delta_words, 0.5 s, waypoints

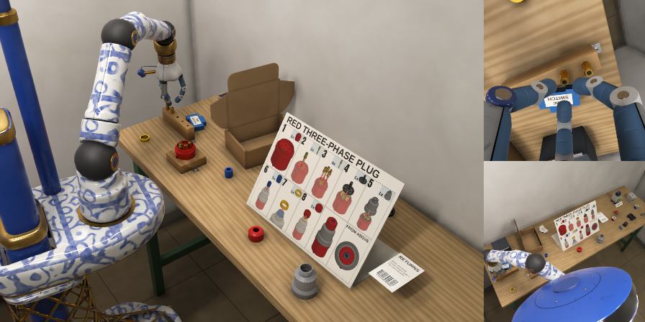R -263 1012 1741, 1 100 0, 31 0 95, 22, tips 0 -19 146, 17 9 146, -16 9 147. Base. Camera 1980, -1 59 80, 100 2 0

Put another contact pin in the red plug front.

R down 33 close 1t500501500i500500500m499500500 B500500500
